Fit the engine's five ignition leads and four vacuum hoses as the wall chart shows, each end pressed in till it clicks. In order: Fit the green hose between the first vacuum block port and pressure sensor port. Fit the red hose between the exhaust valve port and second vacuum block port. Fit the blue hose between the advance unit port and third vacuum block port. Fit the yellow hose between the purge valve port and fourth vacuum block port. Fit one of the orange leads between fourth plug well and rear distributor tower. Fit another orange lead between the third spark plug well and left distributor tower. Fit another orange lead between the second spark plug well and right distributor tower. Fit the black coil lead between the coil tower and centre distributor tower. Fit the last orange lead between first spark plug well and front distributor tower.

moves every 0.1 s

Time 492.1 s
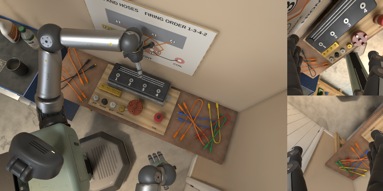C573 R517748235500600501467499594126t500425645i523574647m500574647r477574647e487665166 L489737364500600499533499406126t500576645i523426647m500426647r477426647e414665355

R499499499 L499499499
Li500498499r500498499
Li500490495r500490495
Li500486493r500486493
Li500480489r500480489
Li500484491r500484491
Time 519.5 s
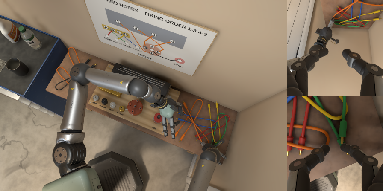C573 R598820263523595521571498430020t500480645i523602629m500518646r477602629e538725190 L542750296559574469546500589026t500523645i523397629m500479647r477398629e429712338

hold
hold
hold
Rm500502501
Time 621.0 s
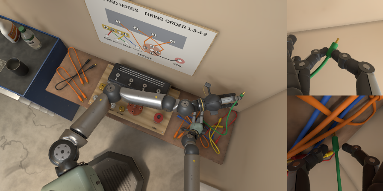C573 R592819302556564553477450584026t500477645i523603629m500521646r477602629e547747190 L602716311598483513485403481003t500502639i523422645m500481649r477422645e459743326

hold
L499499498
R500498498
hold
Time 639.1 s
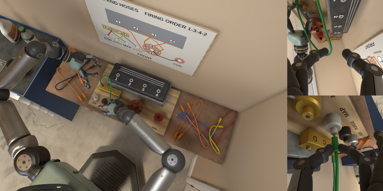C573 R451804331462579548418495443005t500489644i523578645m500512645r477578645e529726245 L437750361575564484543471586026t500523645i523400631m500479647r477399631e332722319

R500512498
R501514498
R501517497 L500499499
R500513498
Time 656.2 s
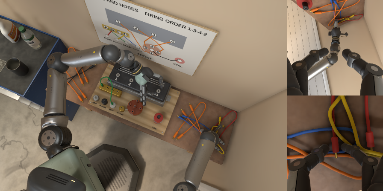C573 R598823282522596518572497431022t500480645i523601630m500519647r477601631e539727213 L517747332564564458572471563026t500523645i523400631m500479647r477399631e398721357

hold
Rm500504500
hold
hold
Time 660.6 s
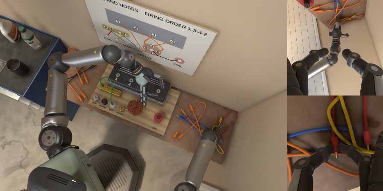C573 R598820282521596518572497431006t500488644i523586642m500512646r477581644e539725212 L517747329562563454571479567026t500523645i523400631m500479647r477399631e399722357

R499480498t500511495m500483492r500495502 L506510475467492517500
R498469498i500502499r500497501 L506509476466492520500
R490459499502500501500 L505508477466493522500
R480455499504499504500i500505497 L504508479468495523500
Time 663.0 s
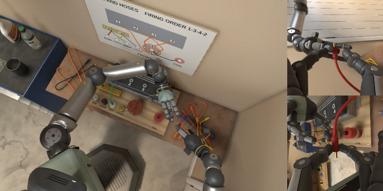C573 R544759284455557568559576475007t500488645i523583643m500513646r477576645e549717161 L533758297524518405502598519026t500523645i523400631m500479647r477399631e438742348

R498500500i500499500r500501500
Ri500501499
Ri500502498
Ri500499500
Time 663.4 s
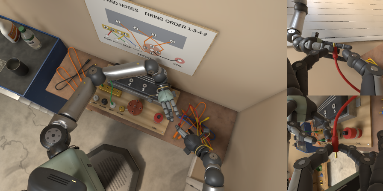C573 R544759284455557568559576475007t500488645i523583643m500513646r477578645e549717161 L533759297524518405502598519026t500523645i523400631m500479647r477399631e438742348

hold
Ri500495502
hold
Ri500496502
hold
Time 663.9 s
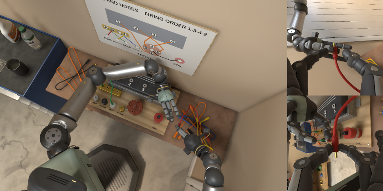C573 R544759284455557568559576475007t500488645i523579645m500513646r477577645e549717161 L533759297524518405502598519026t500523645i523400631m500479647r477399631e438742348

hold
hold
L506501492497497502500
L513503486494494503500
L515504485493494504500
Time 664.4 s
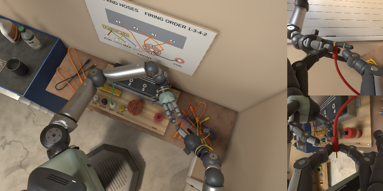C573 R544759284455557568560576475007t500488645i523578645m500513646r477577645e549717161 L536759294527515405499599515026t500523645i523400631m500479647r477399631e438747347

L515502488494495503500
L514501490496497501500
Rt500512495m500480491 L511501492m500499500
Rt500514493m500476488 L506500494
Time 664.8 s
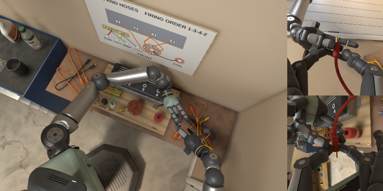C573 R544759284455557568559576475007t500488645i523578645m500513647r477577645e549717161 L542760290531509405495600508026t500523645i523400631m500479647r477399631e441752344

Rt500511495m500482492
hold
hold
hold
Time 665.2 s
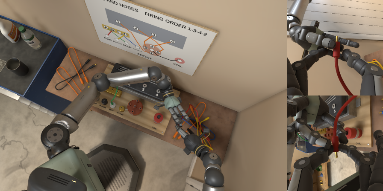C573 R544759284455557568559576475007t500488645i523578645m500513647r477577645e549717161 L543760290531510405495600509027t500523645i523400631m500479647r477399631e442752344

L497500501t500499500i500498498m500502500r500498498
L496500502t500495500m500505500
hold
L498499500t500495500m500505500
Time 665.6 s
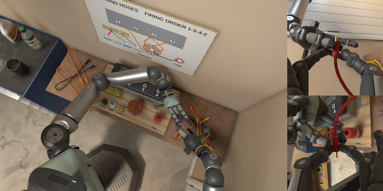C573 R544759284455557568559576475007t500488645i523578645m500513647r477577645e549717161 L542760291531510405495600509021t500520645i523401632m500482647r477400632e441752344

Lt500495500i500497497m500505500
Lt500495500m500506500
Lt500495500m500506500
Lt500495500m500506500
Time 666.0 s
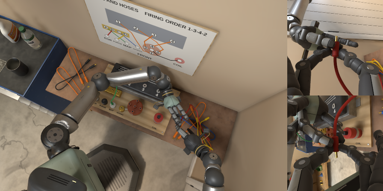C573 R544759284455557568559576475007t500488645i523578645m500513647r477577645e549717161 L542760291531510405495600509011t500516645i523401632m500487647r477400632e441752344

Lt500501500m500507499
Lt500484493i500498498m500525487r500499499
Lt500469481i500501500m500544466r500502501
Lt500463475i500504503m500549457r500505504
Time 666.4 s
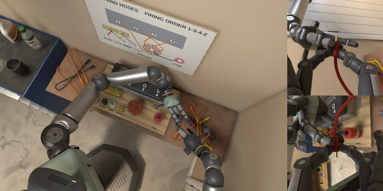C573 R544759284455557568560576475007t500488645i523578645m500513647r477577645e549717161 L542760291531510405495600509006t500514645i523403634m500490647r477401633e441752344

Lt500469480i500506505m500543466r500507506
Lt500474485i500507505m500538474r500508505
Lt500480490m500531481r500506504
Lt500480491m500530482
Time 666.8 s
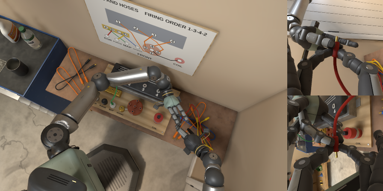C573 R544759284455557568560576475007t500488645i523578645m500513647r477577645e549717161 L542760291531510405495600509006t500513644i523411640m500490646r477411640e441752344

Lm500531482r500505503
hold
Rt500510496m500483493 Li500501501r500502501
Rt500504498m500492497 Lr500502501
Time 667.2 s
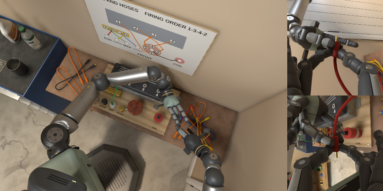C573 R544759284455557568559576475007t500488645i523578645m500513647r477577645e549718161 L542760291531510405495600509006t500513644i523412640m500490647r477416643e441752344

Rt500499500m500500501
Rm500501500 Li500499500r500502501
hold
Rt500499500m500501499
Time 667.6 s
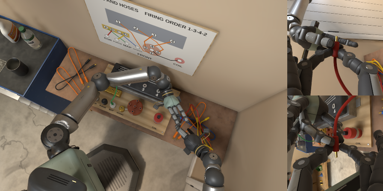C573 R544759284455557568560576475010t500487645i523578645m500515647r477577645e549717161 L542760291531510405495600509006t500513644i523413641m500490647r477417643e441752344

Rt500498500m500502500 L499499499i500501500r500502501
Rt500493500i500505498m500505500r500505498 Li500503502
Rt500490500i500514492m500507500r500514493
Rt500492500i500515491m500505500r500519489 Lt500479490i500504502
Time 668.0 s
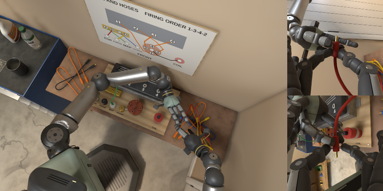C573 R544759284455557568560576475022t500480645i523585642m500520647r477586642e549717161 L543760291531510405495600509006t500513644i523414642m500490647r477419644e441752344

Ri500513491r500517489 Li500501501
Rt500498500i500513491r500512491
R499499499r500505495 Li500501500r500501500
R504493491i500507494r500504496 Li500498498
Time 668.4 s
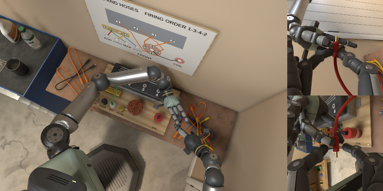C573 R544759284455557568559576475026t500477645i523600631m500521647r477599632e549717161 L543760291531510405495600509006t500513644i523416643m500490647r477420644e441752344

R512485480i500503497r500503497
R517491473496506504500 Li500501500r500502501
R519505471490514510500i500504496 Li500505502r500503501
R519515475486523516500i500504496 L505495498499495506500
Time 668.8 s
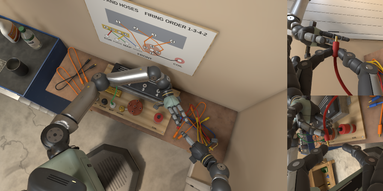C573 R552758273459560569547579460026t500477645i523599632m500521647r477602630e547717153 L543760291532510406494599509006t500513644i523417643m500490647r477422645e441752344

R516519482483530521500 L515488496496489515500i500505503e500509497
R513519488483533522500 L521483494492484523500t500476487i500504502m500534478e500514495
R512519490483534523500 L524480494488479528500t500472484m500540472r500499500e500519493
R510518491485535523500 L523480495485476529500t500469481m500544466
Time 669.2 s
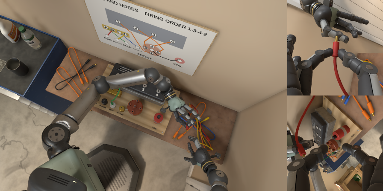C573 R559767267472565570492572431026t500477645i523599633m500521647r477602629e547722147 L553753289551513415460591489006t500513644i523422645m500490646r477422645e441758343

R510517491486536523500 L522480495482474529500t500465477m500548459
R510517491488536523500i500504496 L521482494480474528500t500463473m500551452
R510517492490536523500 L521481494478475525500t500461471m500553448
R510518491492537523500 L522481494476474523500
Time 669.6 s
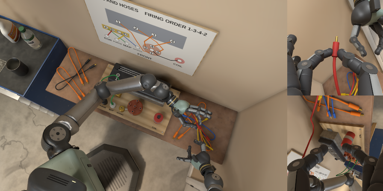C573 R564775264487570570435547441026t500477645i523598633m500521647r477602629e546727143 L563746287574515434440560447005t500512643i523422645m500489646r477422645e442766338

R510518492493538523500 L523480494474474522500t500462472
R510519491495538523500i500504496e499509494 L522477494474475519500
R510521492496538522500e498510496 L520475495475476515500
R510526492498536521500e498514496 L514475496481482510500
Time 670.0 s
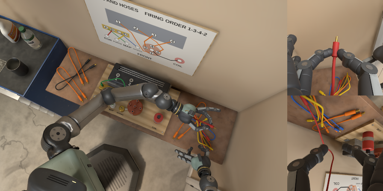C573 R569784260502573568402516486026t500477645i523598633m500521647r477602629e545731140 L573736285589517458455518413005t500512643i523422645m500489646r477422645e450769330

R510531492499533519500e498516497 L507477499489490506500
R507534494500523513500i500504496e498514497 L500479502t500463473r500501500
R502533498500510506500e499513500 L495483503499498500500t500467478i500502501m500549457r500502501
R499523499 L492486503t500471483i500506502m500545466r500505502
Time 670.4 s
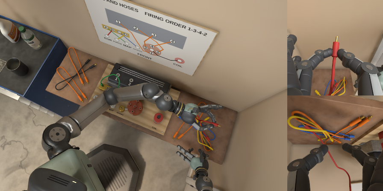C573 R572799258508574566401499513026t500477645i523598633m500521647r477602629e544737139 L574728286591517462460511409005t500512643i523423646m500489646r477423646e454766329

R498509500 L492488502500500500500t500476487m500539474r500506502
R498501500500500499500i500504496 L495492501t500482491m500532481r500504501
Li500499500r500500499
L498499500t500481491i500497499r500497499
hold
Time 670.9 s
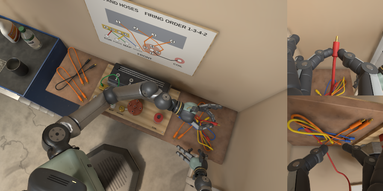C573 R572800258509574566401500513026t500477645i523598634m500521647r477602629e544739139 L573726286591517462460511409006t500513644i523426647m500489647r477427646e455764330

Ri500504496 Li500497499r500497499
hold
L498499501
R499498501
L498499501
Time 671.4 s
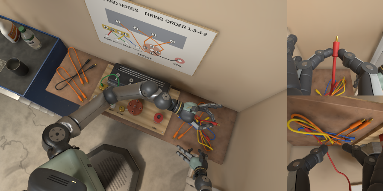C573 R572800258509574566401500513026t500477645i523597634m500521647r477602629e544738139 L572726286591517462460511409006t500513644i523423646m500490647r477424646e454764330

Ri500504496
hold
R498499500
hold
Ri500504497 L499498500
L503490498
L508481496
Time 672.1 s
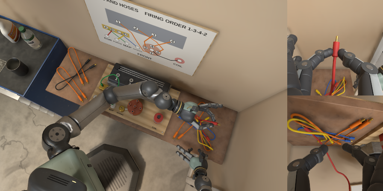C573 R572800258509574566401500513026t500477645i523598633m500521647r477602629e544738139 L573725286591517462460511409006t500513644i523423646m500490647r477424646e455763330

R499499500i500504496 L511476495e515477497
L511476495
Ri500504497 L511475495
L511476494
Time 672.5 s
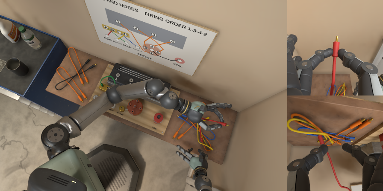C573 R572800258509574566401500513026t500477645i523599632m500521647r477602629e544738139 L579715284591517462460511409006t500513644i523423646m500490647r477424646e462753328

L511475495
L510476495
L510476495
L510477495
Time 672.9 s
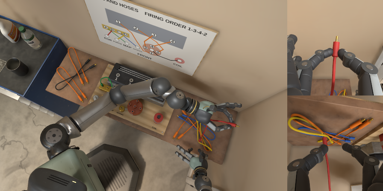C573 R572800258509574566401500513026t500477645i523603629m500521647r477602629e544738139 L584705282591518462460511409006t500513644i523423646m500490647r477424646e468744325

L505484497
L498493501
L495498503
L494500503
